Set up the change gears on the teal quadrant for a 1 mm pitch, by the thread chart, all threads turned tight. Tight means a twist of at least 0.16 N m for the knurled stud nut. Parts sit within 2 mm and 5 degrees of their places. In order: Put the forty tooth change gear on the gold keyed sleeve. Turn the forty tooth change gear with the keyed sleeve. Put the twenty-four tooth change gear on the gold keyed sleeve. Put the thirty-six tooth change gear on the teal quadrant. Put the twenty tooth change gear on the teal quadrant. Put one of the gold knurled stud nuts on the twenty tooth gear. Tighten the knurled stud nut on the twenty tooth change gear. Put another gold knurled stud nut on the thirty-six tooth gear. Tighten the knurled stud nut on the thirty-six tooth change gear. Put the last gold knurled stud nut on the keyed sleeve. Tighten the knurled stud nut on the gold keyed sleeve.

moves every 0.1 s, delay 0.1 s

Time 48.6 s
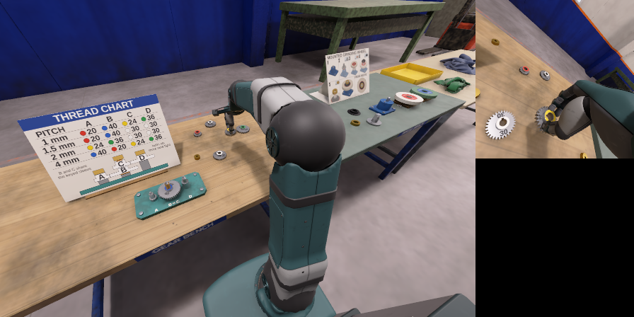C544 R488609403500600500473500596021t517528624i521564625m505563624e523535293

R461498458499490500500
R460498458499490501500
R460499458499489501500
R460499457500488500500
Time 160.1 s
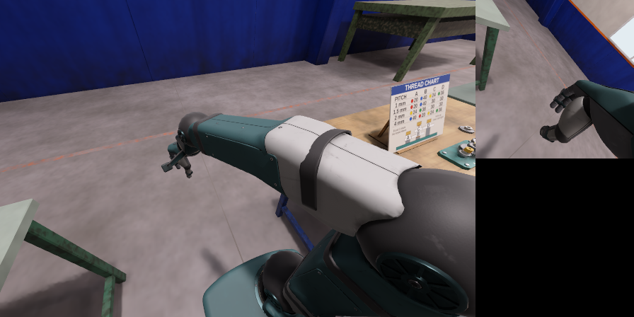C544 R456605344500600500432500574040t515519624i521574625m504574625e537533262

hold
hold
hold
hold
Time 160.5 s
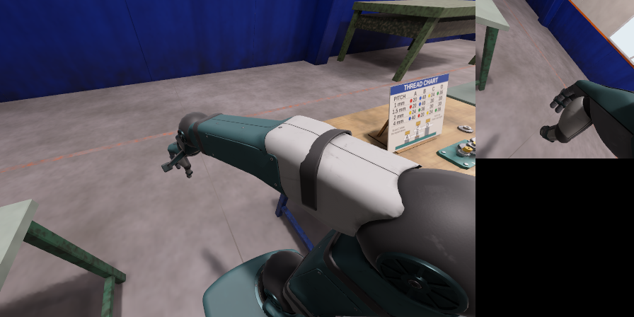C544 R456605344500600500432500574040t515519624i521574625m504574625e537533262

hold
B501500500
B504500500
B510500501
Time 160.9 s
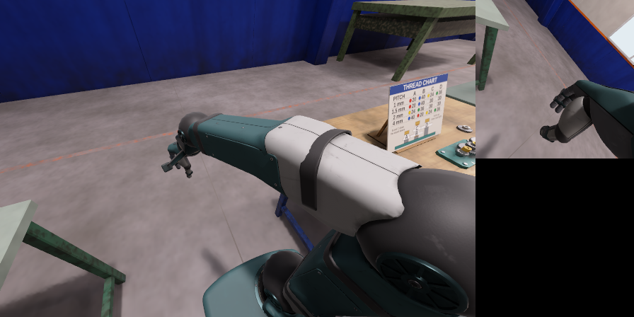C544 R456605344500600500432500574040t515519624i521574625m504574625e537533262

B516500503
B522500506
B528500507
B534501508
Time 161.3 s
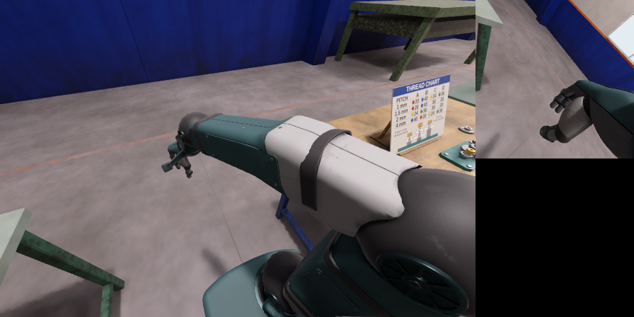C544 R456605344500600500432500574040t515519624i521574625m504574625e537533262

B540501509
B545501507
B550501506
B554502506
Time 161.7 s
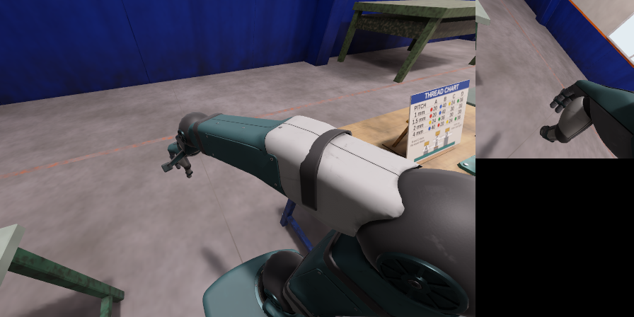C544 R456605344500600500432500574040t515519624i521574625m504574625e537533262

B558502506
B562502503
B565502501
B567502501
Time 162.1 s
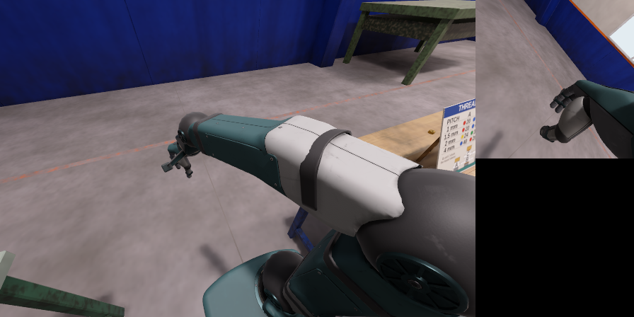C544 R456605344500600500432500574040t515519624i521574625m504574625e537533262

B569501500
B571501498
B573501499
B572501499
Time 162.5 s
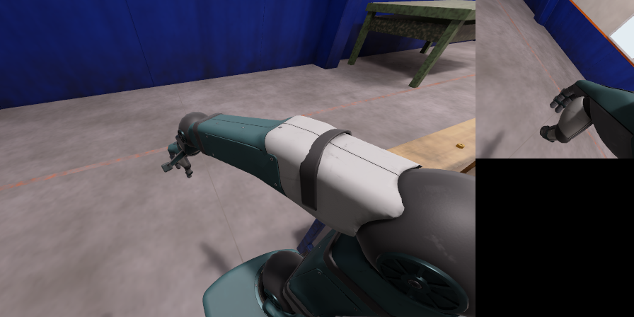C544 R456605344500600500432500574040t515519624i521574625m504574625e537533262

B573501499
B572501498
B571501498
B568501498
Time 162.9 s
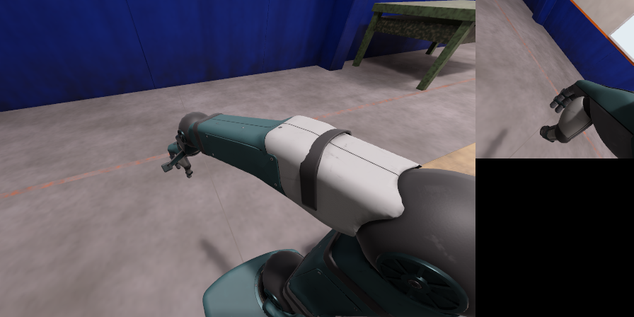C544 R456605344500600500432500574040t515519624i521574625m504574625e537533262

B567500499
B564500499
B561500500
B557500500
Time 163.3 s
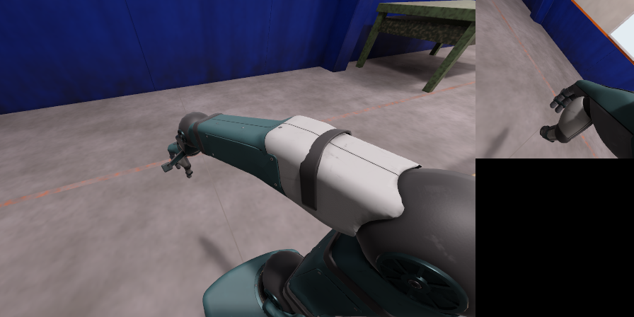C544 R456605344500600500432500574040t515519624i521574625m504574625e537533262

B553500500
B549500500
B544500501
B538500501
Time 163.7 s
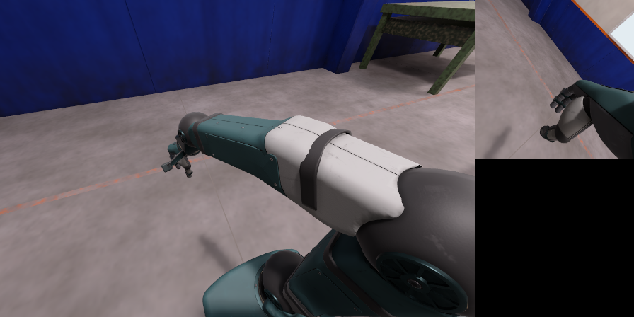C544 R456605344500600500432500574040t515519624i521574625m504574625e537533261

B533500500
B527500500
B521500500
B515500500
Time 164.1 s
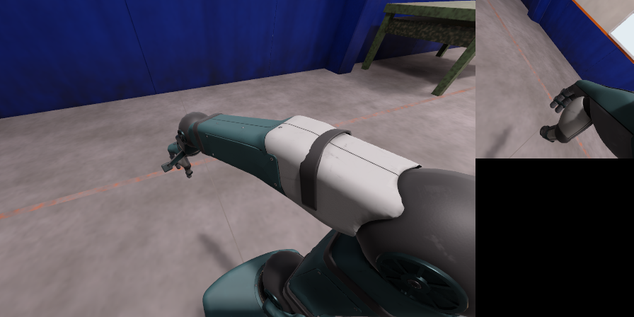C544 R456605344500600500432500574040t515519624i521574625m504574625e537533262

B509500501
B503500501
B502500498
B505500493
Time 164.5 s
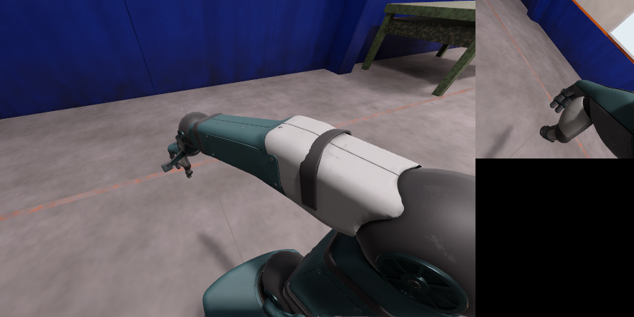C544 R456605344500600500432500574040t515519624i521574625m504574625e537533262

B509500486
B513500480
B516500475
R500500501 B519500469
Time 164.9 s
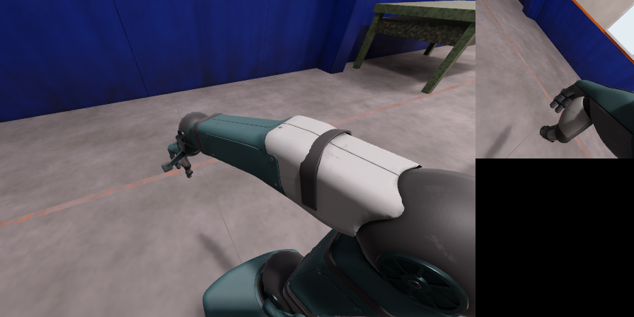C544 R456605344500600500432500574040t515519624i521574625m504574625e537533262

B522500463
B526499458
B529499454
B532499450
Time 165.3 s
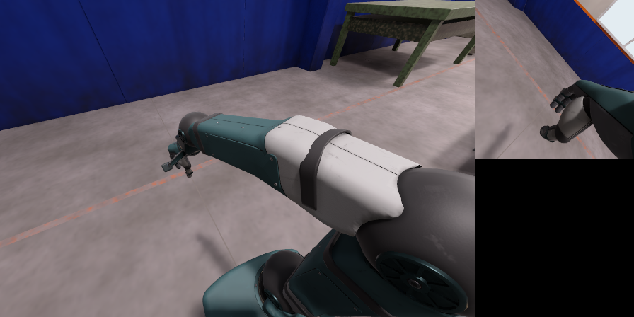C544 R456605344500600500432500574040t515519624i521574625m504574625e537533262

R501500500 B534499445
R501500501 B537498440
B540498436
B542497433
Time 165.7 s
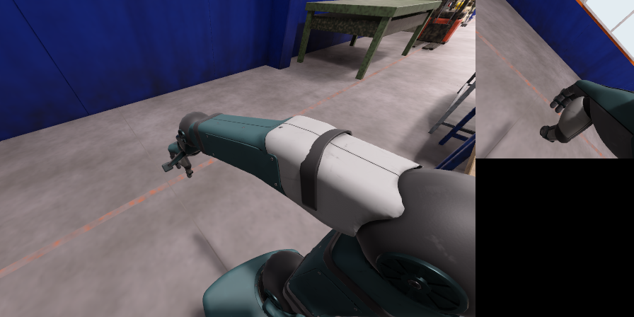C544 R456605344500600500432500574040t515519624i521574625m504574625e537533262

B544497429
B546497427
B548496425
B550496421
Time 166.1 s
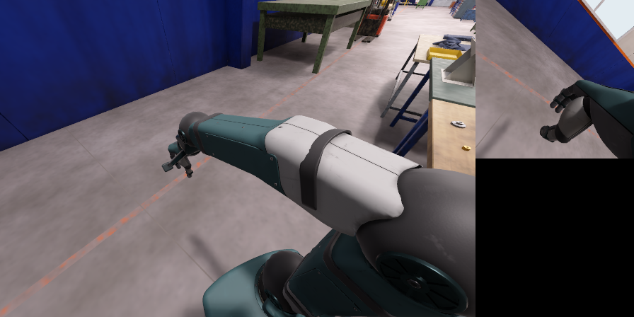C544 R456605344500600500432500574040t515519624i521574625m504574625e537533262

B552496421
B552496420
B553495418
B554495416
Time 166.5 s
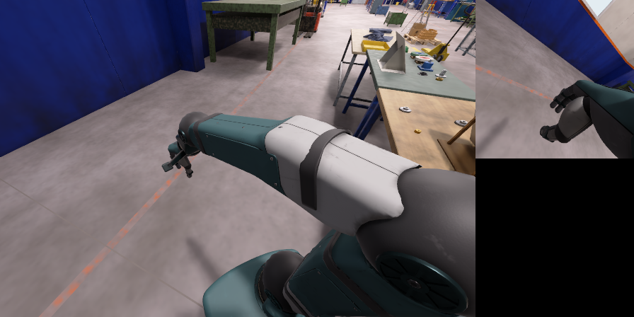C544 R456605344500600500432500574040t515519624i521574625m504574625e537533262

B555495418
B555495418
B555495417
R501500501 B554495417
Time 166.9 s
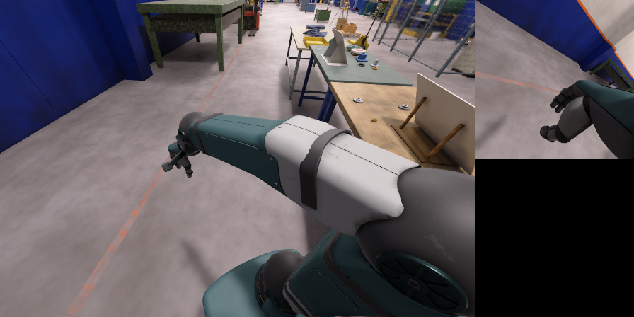C544 R456605344500600500432500574040t515519624i521574625m504574625e537533262

B554495417
B554495418
B553495420
B551495422
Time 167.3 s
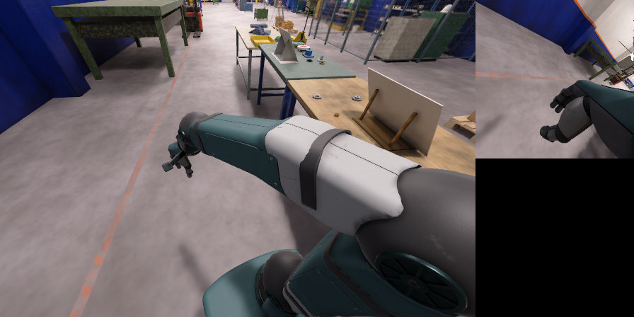C544 R457605344500600500433500574040t515519624i521574625m504574625e538533259

B550496424
B549496427
B548496427
B545496431
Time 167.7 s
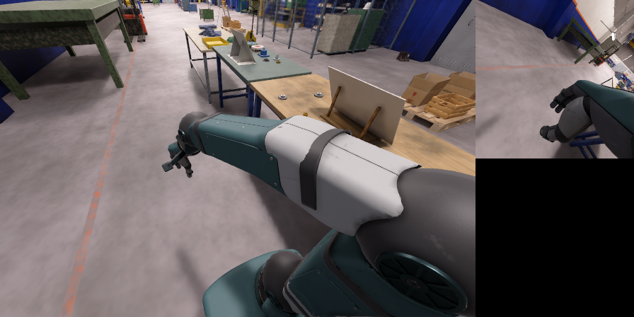C544 R457605344500600500433500574040t515519624i521574625m504574625e537533262

B543496435
B541497439
B538497444
B536497447
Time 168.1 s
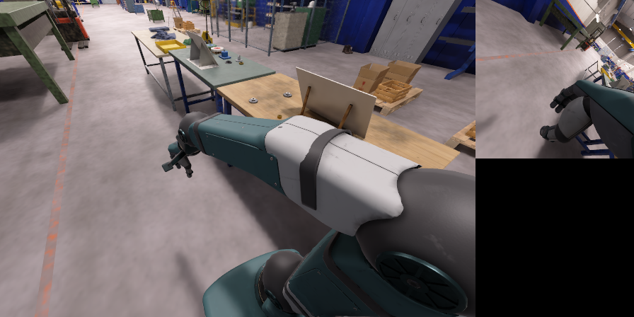C544 R456605344500600500433500574040t515519624i521574625m504574625e537533262

B534497451
R500500500 B531498457
R500500499 B527498463
B524498468
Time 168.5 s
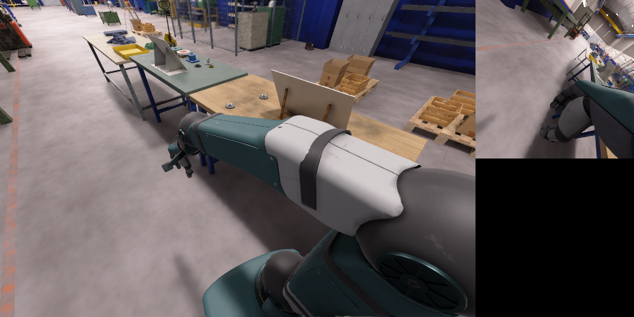C544 R456605344500600500432500574040t515519624i521574625m504574625e537533262

B521499472
B518499478
B515499481
B512499484
